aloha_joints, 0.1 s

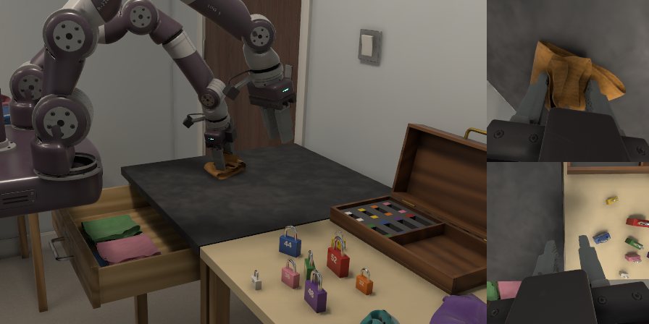R joints 17 9 19 95 7 41 -32, 486 -301 1049, 28 0 -96, 17 -98 5, 30. L joints -16 45 12 87 -37 28 -4, 555 110 861, 27 21 -94, -74 -58 -34, 51. Torso joints 682. Base. Camera -124 -1279 1363, 45 84 -31, 89 -46 2
[-0.281, 0.793, 0.209, 1.527, -0.642, 0.481, -0.075, 0.54, 0.298, 0.162, 0.339, 1.650, 0.124, 0.718, -0.564, 0.32, 0.682, 0.000, 0.000, 0.000]

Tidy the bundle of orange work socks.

[-0.298, 0.777, 0.232, 1.536, -0.704, 0.474, 0.000, 0.44, 0.298, 0.162, 0.339, 1.651, 0.124, 0.718, -0.564, 0.32, 0.682, 0.000, 0.000, 0.000]
